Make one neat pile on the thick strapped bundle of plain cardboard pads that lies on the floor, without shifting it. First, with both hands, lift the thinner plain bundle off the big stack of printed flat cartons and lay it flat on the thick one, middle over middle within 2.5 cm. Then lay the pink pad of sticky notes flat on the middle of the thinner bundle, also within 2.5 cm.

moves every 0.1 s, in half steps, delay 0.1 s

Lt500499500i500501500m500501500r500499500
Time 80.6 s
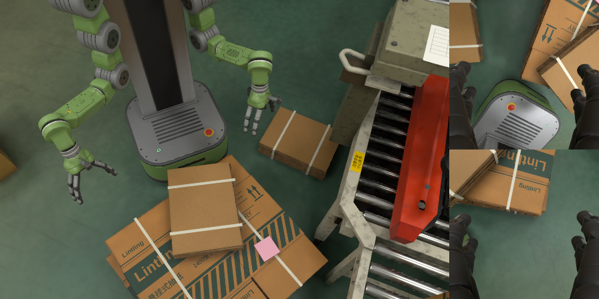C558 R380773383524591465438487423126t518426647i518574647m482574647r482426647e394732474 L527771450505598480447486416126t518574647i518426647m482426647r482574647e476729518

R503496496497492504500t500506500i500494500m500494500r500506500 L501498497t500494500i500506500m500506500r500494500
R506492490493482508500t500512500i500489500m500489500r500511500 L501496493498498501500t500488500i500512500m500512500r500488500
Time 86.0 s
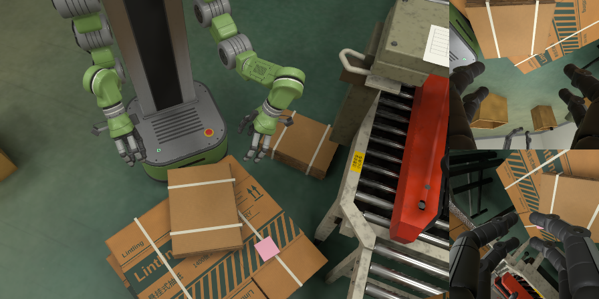C558 R427730385529578445490560579013t518486647i518514647m482514647r482486647e391732475 L513731397460589479512483402098t518557647i518443647m482443647r482557646e504705472

R499524503e501528497 L498524501e502526499
R498530501e501532497 L500530500e501532497
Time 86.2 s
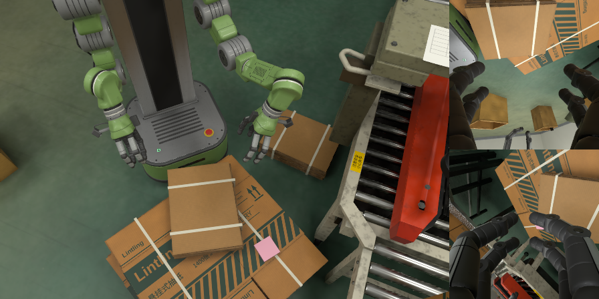C558 R427733385529578445490560580013t518486647i518514647m482514647r482486647e391734475 L513734398460589479512483402098t518557647i518443647m482443647r482557646e504708472

R498538501e501538497 L500536500e502538499
R500544500e500542500 L499544503e500544500
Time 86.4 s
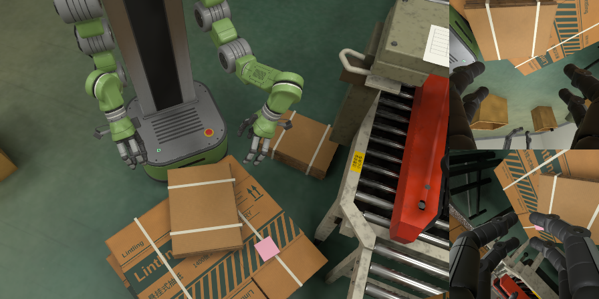C558 R427736385529578445490560579013t518486647i518514647m482514647r482486647e391737475 L513737397460589479512483402098t518557647i518443647m482443647r482557646e504711472

R501548502e498542505 L499548503e500548500
R499552503e498542508 L498552501e500550500
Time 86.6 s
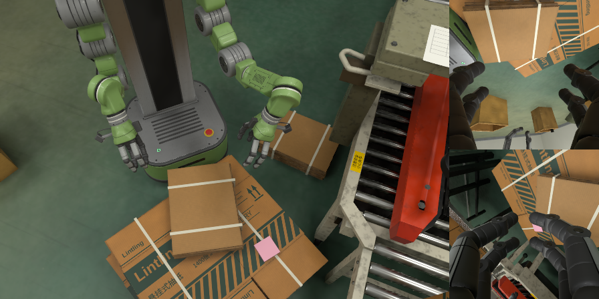C558 R427740385529578445490560580013t518486647i518514647m482514647r482486647e391742475 L513740397460589479512483402098t518557647i518443647m482443647r482557646e504716472

R498548501e498544505 L500548500e500546500
R498542501e501544497 L499542503e500544500
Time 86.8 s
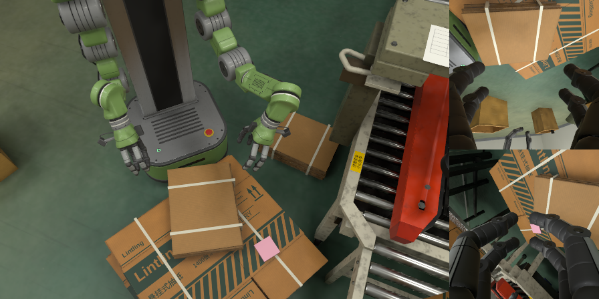C558 R427745385529578445490560580013t518486647i518514647m482514647r482486647e391747477 L513746397460589480512483402098t518557647i518443647m482443647r482557646e504721472

R500542500e501544497 L499542503e500544500
R500542500e500544500 L500542500e502544499
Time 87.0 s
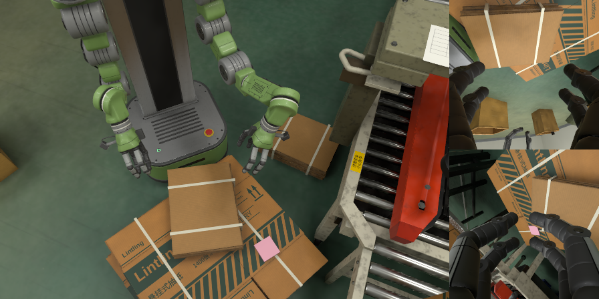C558 R427752385529578445490560580013t518486647i518514647m482514647r482486647e391751477 L513752397460589480512483402098t518557647i518443647m482443647r482557646e504726473

R498540501e501542497 L500540500e501542497
R499540503e501542497 L498538501e502542499
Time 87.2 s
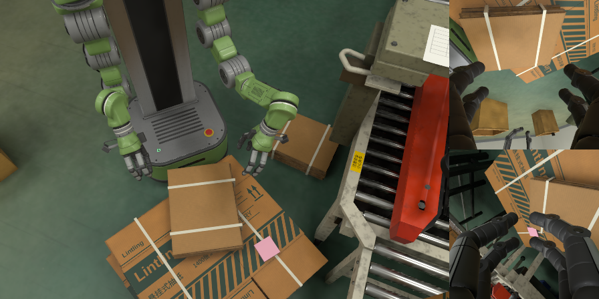C558 R427756385529578445490560580013t518486647i518514647m482514647r482486647e391756477 L513757397460589480512483402098t518557647i518443647m482443647r482557646e504731473

R501542502e501544497 L499542503e500544500
R500544500e500544500 L501544502e500544500
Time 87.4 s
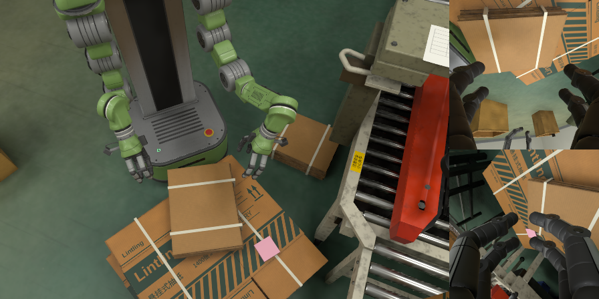C558 R427760385529578445490560580013t518486647i518514647m482514647r482486647e391761477 L513761397460589479512483402098t518557647i518443647m482443647r482557646e504735472

R498542501e501542497 L500542500e500542500
R498542501e500542500 L498542501e500542500
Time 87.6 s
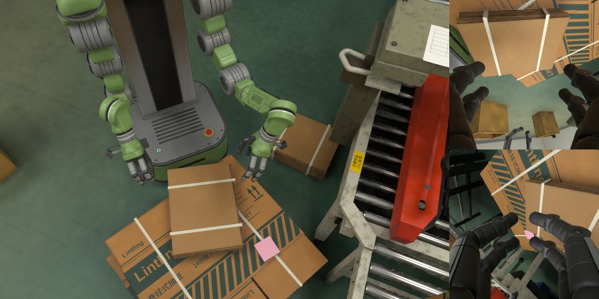C558 R427764385529578445490560580013t518486647i518514647m482514647r482486647e391765477 L513765397460589479512483402098t518557647i518443647m482443647r482557646e504740473

R500540500e501542497 L498540501e500542500
R501540502e501542497 L500538500e502542499
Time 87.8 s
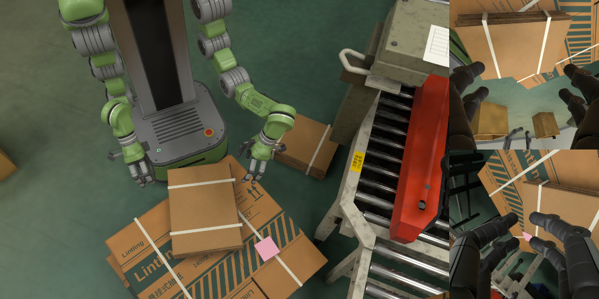C558 R427770385529578445490560579013t518486647i518514647m482514647r482486647e391770477 L513771397460589480512483402098t518557647i518443647m482443647r482557646e504744473

R499542503e500542500 L500540500e502544499
R498540501e502542499 L499542503e500544500
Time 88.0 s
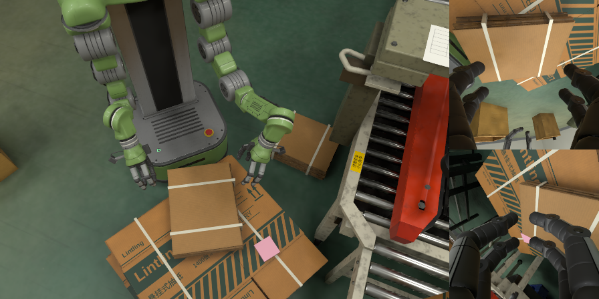C558 R427775385529578445490560580013t518486647i518514647m482514647r482486647e391775477 L513776397460589479512483402098t518557647i518443647m482443647r482557646e504749472

R498538501e501542497 L499540503e500542500
R500540500e501542497 L500540500e500542500
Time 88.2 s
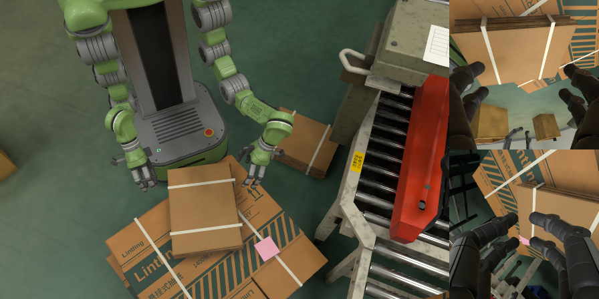C558 R427779385529578445490560580013t518486647i518514647m482514647r482486647e391779477 L513780397460589479512483402098t518557647i518443647m482443647r482557646e504754473

R500542500e501542497 L500540500e502542499
R500542500e500542500 L499542503e500542500
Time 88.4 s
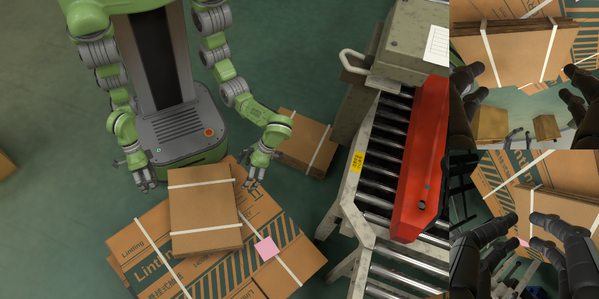C558 R427784385529578445490560579013t518486647i518514647m482514647r482486647e391784477 L513785397460589479512483402098t518557647i518443647m482443647r482557646e504758472

R499540503e500542500 L499540503e500540500
R499540503e502542499 L500540500e500542500
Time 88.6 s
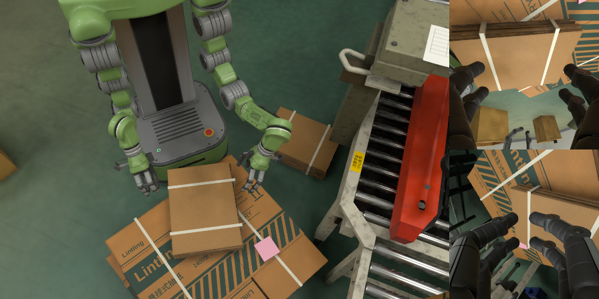C558 R427787385529578445490560580013t518486647i518514647m482514647r482486647e391788476 L513788397460589479512483402098t518557647i518443647m482443647r482557646e504763473

R500540500e501542497 L500540500e502542499
R500542500e501542497 L500540500e500542500
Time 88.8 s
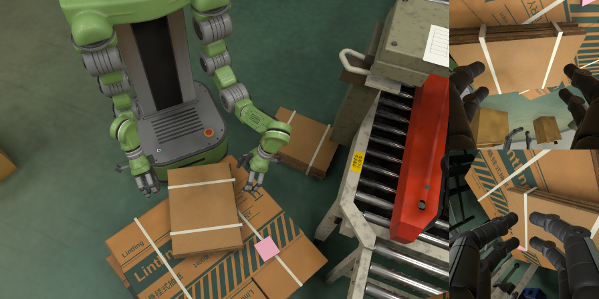C558 R427793385529578445490560579013t518486647i518514647m482514647r482486647e391793477 L513794397460589480512483402098t518557647i518443647m482443647r482557646e504767473

R498542501e500542500 L498542501e500544500
R498540501e500542500 L498540501e500542500
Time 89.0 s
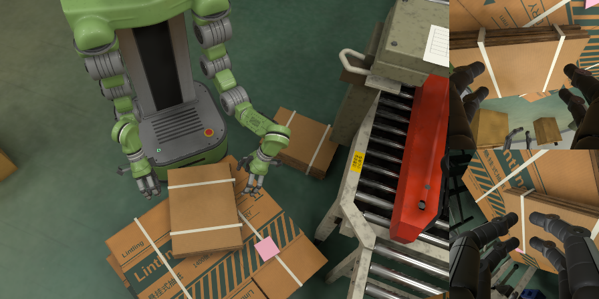C558 R427796385529578445490560579013t518486647i518514647m482514647r482486647e391797476 L513797397460589479512483402098t518557647i518443647m482443647r482557646e504772472

R500540500e501542497 L501538502e500540500
R501542502e500542500 L501542502e500542500
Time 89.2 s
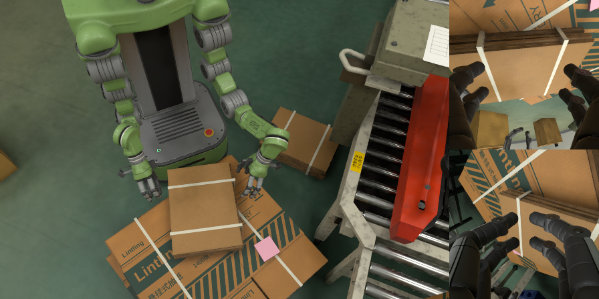C558 R427802385529578445490560580013t518486647i518514647m482514647r482486647e391802476 L513803397460589479512483402098t518557647i518443647m482443647r482557646e504776472

R501542502e500542500 L500542500e500544500
R498542501e500542500 L500540500e500542500
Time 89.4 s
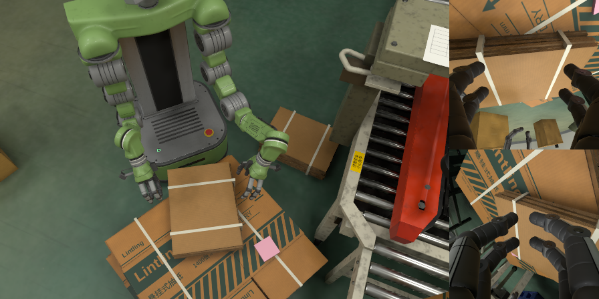C558 R427807385529578445490560580013t518486647i518514647m482514647r482486647e391806476 L513808398460589480512483402098t518557647i518443647m482443647r482557646e504781473

R498540501e501542497 L498540501e500542500
R500536500e502542495 L498538501e500542500
